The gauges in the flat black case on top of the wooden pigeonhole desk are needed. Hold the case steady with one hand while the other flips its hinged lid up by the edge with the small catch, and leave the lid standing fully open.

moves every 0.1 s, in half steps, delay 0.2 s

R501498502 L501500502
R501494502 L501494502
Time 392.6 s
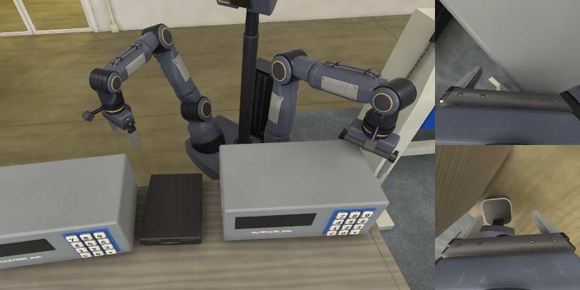C546 R417676426500600500423500564110e444621499 L595655375500600500423500564110e554615439

R501480502e500482500 L501480502e500482500
R501462502e500464500 L501462502e500464500
R501448502e500452500 L501450502e500452500
R501450502e500454500 L501448502e500454500
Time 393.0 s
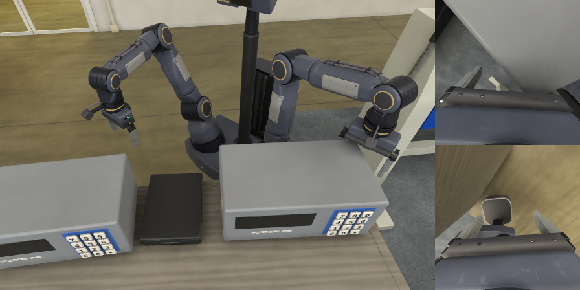C546 R418673426500600500423500564110e444620499 L595653375500600500423500564110e554614438

R501456502e500456500 L501454502e500456500
R501468502e500460500 L501468502e498460501
hold
hold
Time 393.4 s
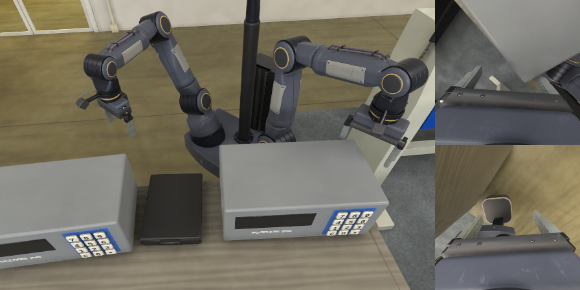C546 R418664426500600500423500563110e444610499 L595643375500600500423500564110e554605438

hold
hold
hold
R503498498496496500460 L508482509
R506498491489494502460 L511464514498500501500
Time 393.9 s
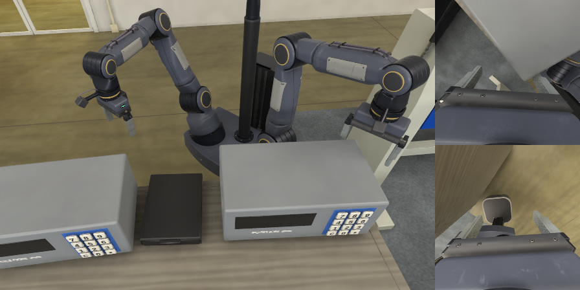C546 R418663426500600500423500564110e444608499 L595642375500600500423500564110e554602438

R510498486485490502460 L508456514486502504500
R514498484482488502500 L502460511476506508500
R516498483480488503500 L497460507467508511500
R514498482480488503466 L493462504465510515500
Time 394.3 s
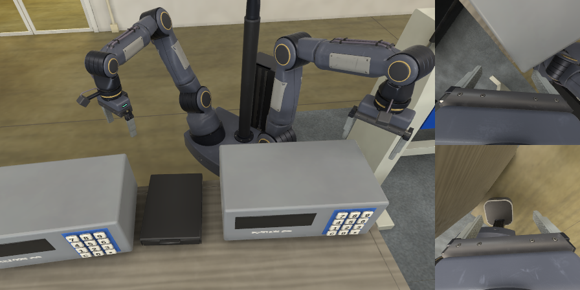C546 R419663424499600494420503560110e445607501 L597637377499600497423501564110e554602439

R514498482480486503500 L490464499463510516500
R514500482482486502500 L490468495466510517460e499504524
R514498482482488502500 L490468487467512518460
R515498479480488503500 L488470481467512518460
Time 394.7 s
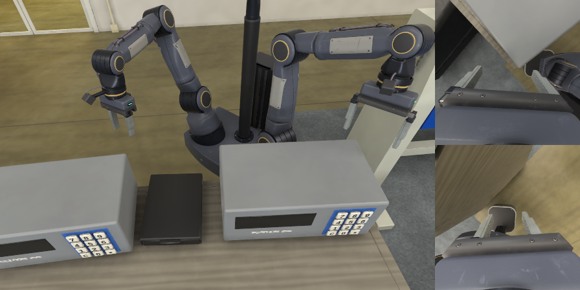C546 R421663420499598481415509552062e447607505 L595629377488596474427510568110e553603446

R516498481480488503500 L486470473468514520462
R514498482482486502500 L484470467470514523500
R513498480482486502500 L484472456471516525500
R513498480480488503500 L481474443474518526500
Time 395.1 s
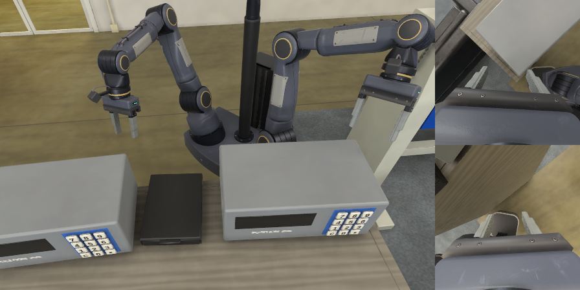C546 R424663416499595468411514543062e449607508 L593623373473585454431517571077e556604449

R514498482480488503500 L477474429479522527500e541496456
R516498483482488502500 L474474417483522529500e543496436
R514498482482488502500 L469476404487524529500
R516498481480488503500 L464478397493524526500
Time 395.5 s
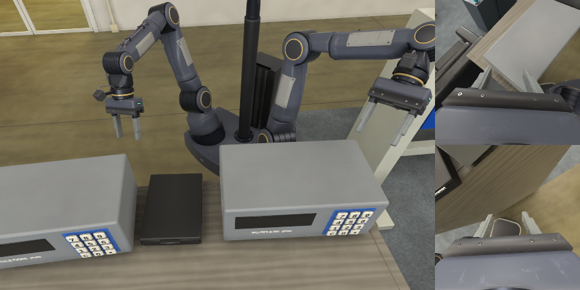C546 R427662411501590456407517532062e451607511 L589617362452568445438518576068e563604445

R514496482480486503500 L459482396499522522500
R514496482482486502500 L452484396504518518500
R514498482482488502500 L443486401508514514500
R514498482482488502500 L435486406512510509500
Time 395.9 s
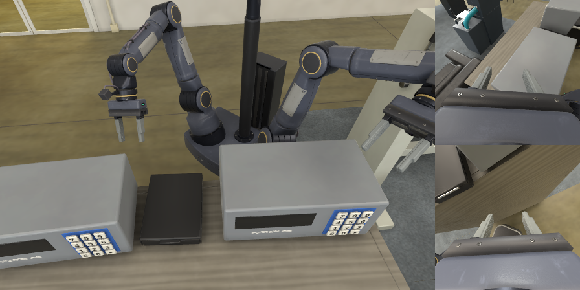C546 R430662407504583445404519521062e452607514 L582613342432555451448511585068e572604426

R514496484480488503500 L424490415514504503500
R514496484480486503500 L414494426518500498500
R515496486480486503500 L405498439519494493500
R514496484482488502500 L400506449521488489500
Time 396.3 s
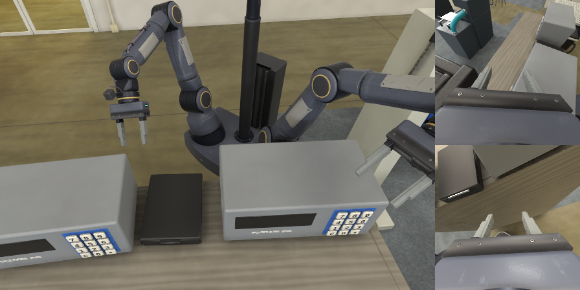C546 R433662403509576436402519510062e453607515 L568611322425555462455500589068e575609406

R516496483482488502500 L394512462520480487500
R515496486482488502500 L396516473518478484500
R516496488480486503500 L393518484517474482500
R517496485480486503500 L394524488517472482500
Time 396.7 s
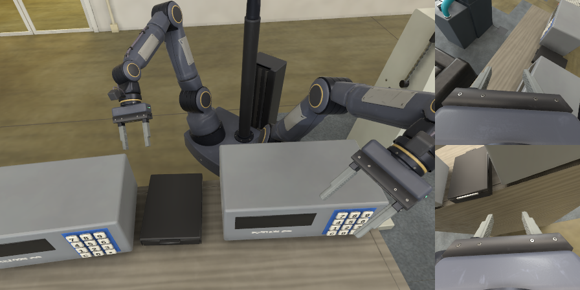C546 R436661400513568428402518500062e453607515 L551612311431564466450491586068e571611397

R517496485480488503500 L392530497517470482500
R515496486482488502500 L397534501516468483500
R516496488482488502500 L398536507511466484500
R518496487482486502500 L399538511509466485500
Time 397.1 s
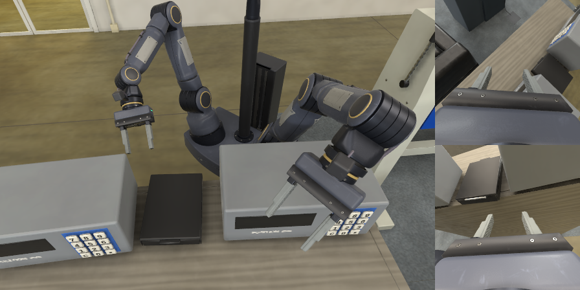C546 R440661395520557420402515487062e452607514 L526617307448577463431488572068e564610397

R518496487480486503500 L403542518510466486500
R518494484479486501500 L403548522509464488500
R517496485480488503500 L406552528505462490500
R518494487480488503500 L408554534503460489500
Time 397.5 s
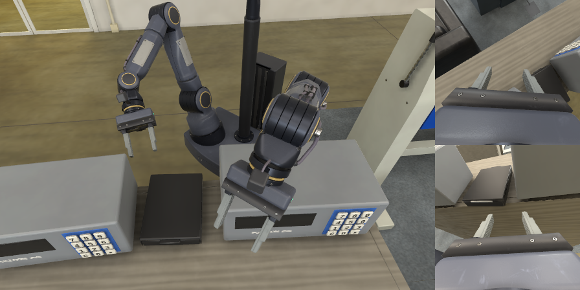C546 R443660392527547416404512476062e451607512 L505626309467585460415492552068e554609397

R518496487482488502500 L414556539502460492500
R518494487482486502500 L419558543499462494500
R518496487482486502500 L425560546498462497500
R516496488483488503500 L436556545496466498500
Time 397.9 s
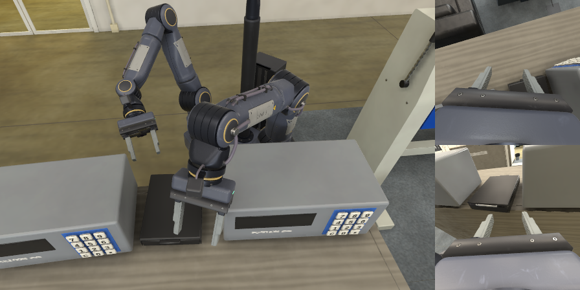C546 R446659389533536413406507467062e449607508 L486637315485588456404498527068e542609398

R514498492487492501500 L453546538496472500500
R510496494491494501500 L469534529496480500500
L486518518
L495506508500496500500
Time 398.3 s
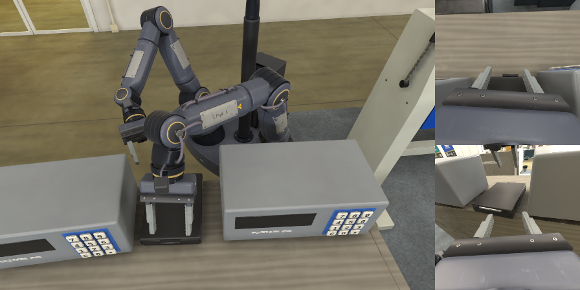C546 R449659386540527413409501458062e445607504 L472649323499587451400500503068e532609403

R504498502498500501500
hold
hold
hold
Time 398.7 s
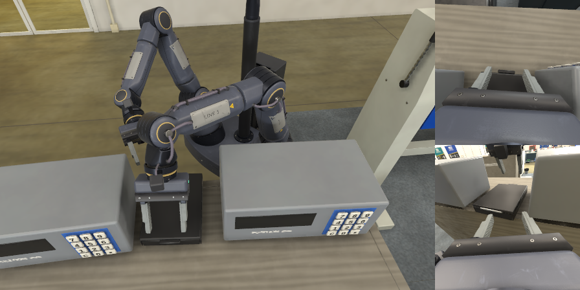C546 R449659385541525413410500457062e445608504 L470651325501587450400500498068e529610404

hold
L504498502
R504498502 L505498504
hold
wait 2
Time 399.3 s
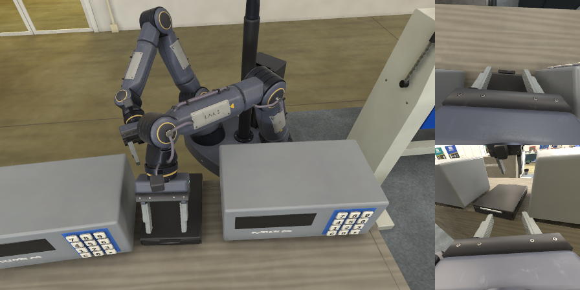C546 R449659385541525412410500457062e445608504 L470651325501587451400500498068e530610404

R512528481 L501530494
R521554459 L500560488
R525558449 L498570482
R520536457 L500552486
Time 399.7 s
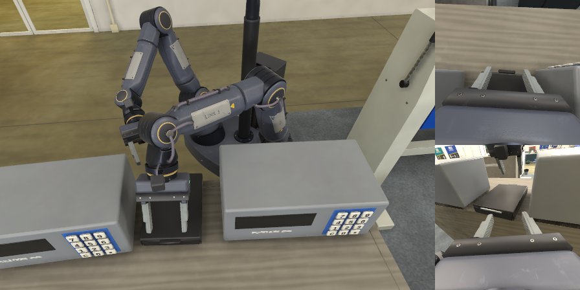C546 R450660384541525412410499457062e444608502 L470653325501587451400500498068e530610404

R516516473 L504530491
R514506484 L504516495
L502508499
R503500498
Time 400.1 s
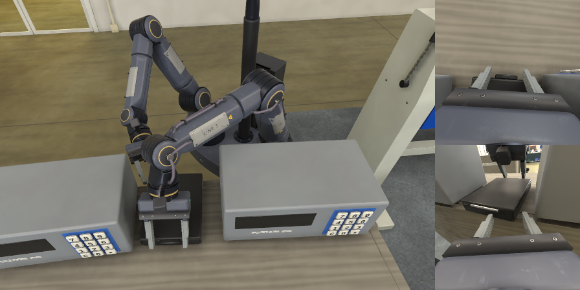C546 R454669375542525413410500457062e438610491 L470664322501587451400500498068e529611402

hold
R501498502500500500479 L501498502498500501477
hold
hold
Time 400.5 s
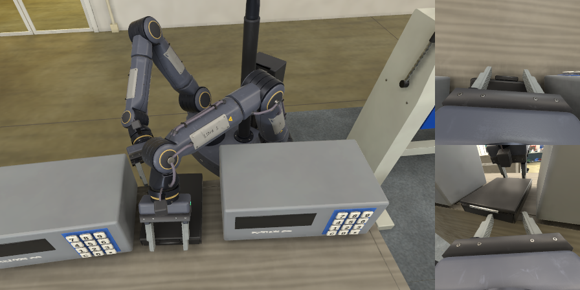C546 R455669374541525413410500457062e437611490 L470666321501587451400500498068e529611402

hold
hold
hold
L502498503502500499495
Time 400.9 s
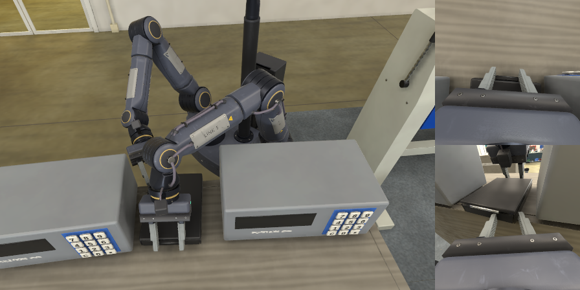C546 R455669374541525412410500457042e437611490 L470666321501587450400500498050e529611402

hold
hold
L501482506494500499500
L503464508487500498500
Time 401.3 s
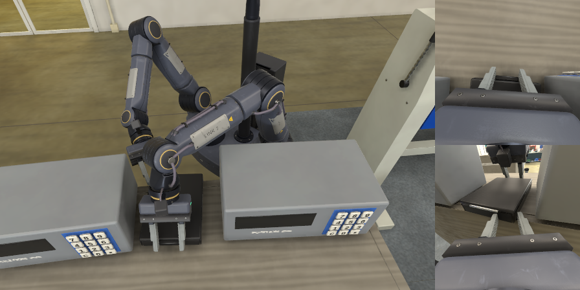C546 R455669374541525413410500457042e437611490 L470666321501587450400500498050e529611402

L501440513480500498500
L502426518476500499500
L500414526471500499500
L499406536468500498500
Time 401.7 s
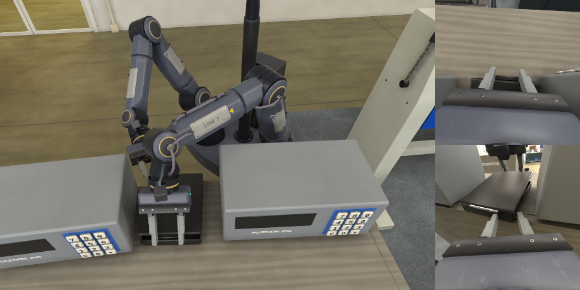C546 R455669374541525413410500457042e437611491 L470658322501581441400500498050e530609405

L498404546467500499500
L499408555466500498500
L499416562466500498500
L498422569467500499500
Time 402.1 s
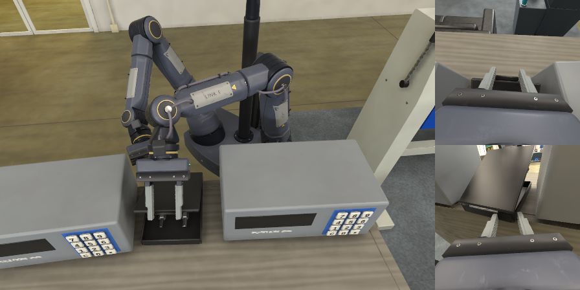C546 R455669375541525413410500457042e437610491 L470639329501565424400500498050e535606413

R502500496 L498428577467500499500
L499436581467500499500
L498444588467500499500
L497452594467500499500
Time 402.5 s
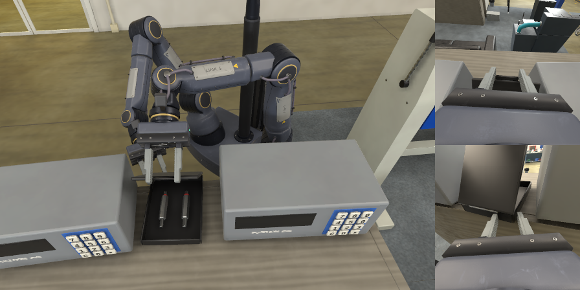C546 R455669374542525413410500457042e437611490 L470624342502545411400500498050e541603421

L498464595467500499500
L497472598467500499500
L497482601467500499500
L496492604467500499500
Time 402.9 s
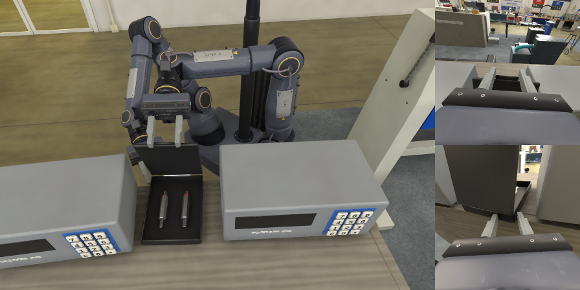C546 R455669374542525413410500457042e437611490 L469614360502521402400500498050e545602428

L497502598467500499500
L498510591471500499500
L497514579474500500500
L499516562480502498500
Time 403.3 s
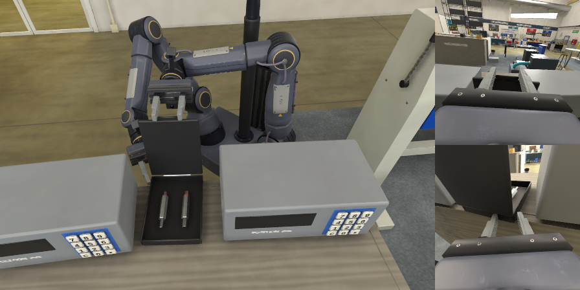C546 R455669374542525413410500457042e437611490 L469612380502496400400500498050e545602436

L499514543486502500500
L500512531490502499500
L501508516
hold
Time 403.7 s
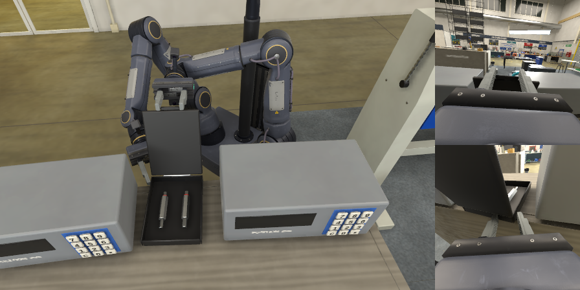C546 R455669374541525412410500457041e437611490 L468615392502483402400500498050e542603443

hold
R503498498500500500511 L502502499501500502512
hold
hold
hold
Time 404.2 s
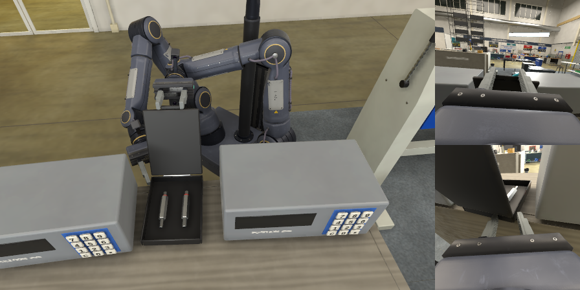C546 R455669374541525412410500457041e437611490 L468615393502481402400500498050e542603444

hold
R504500502
R501500506 L503498505500500500513
R494500520 L503492517
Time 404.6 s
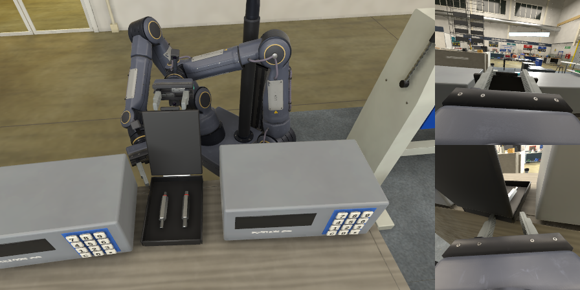C546 R455669374541525412410500457052e437611490 L468616393502481402400500498062e541604444

R485498537500500500540 L501486532500500500535
R477496557500500500540 L502480556
R471490567500500500540 L501476570
R468478574500500500540 L500472580e502508541
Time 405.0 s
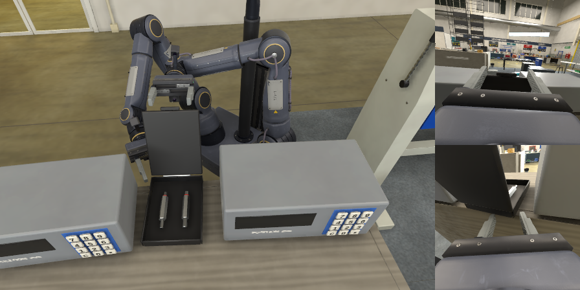C546 R453669379541525412410500457052e438610493 L468614397502481402400500498096e542604445

R469466571500500500540 L501472577e503512554
R477468557500500500529 L502478560e502512546
R484476538 L504484540
R494488518 L503492517
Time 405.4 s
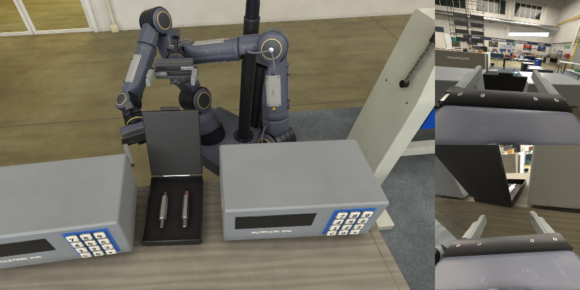C546 R446665393541525412409500458102e444608505 L468609413502481402400500498110e542605453

hold
hold
hold
hold
hold
